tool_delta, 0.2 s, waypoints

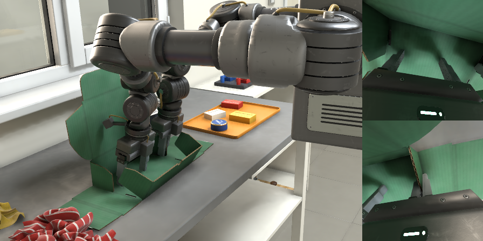R -77 529 1203, -20 97 12, 52 0 86, 3. L -155 531 1062, -19 98 12, 52 0 86, 90. Base. Camera 547, -1 34 94, 100 4 0

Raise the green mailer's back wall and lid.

R503501513500498500497 L500498502500498500501 B500500500
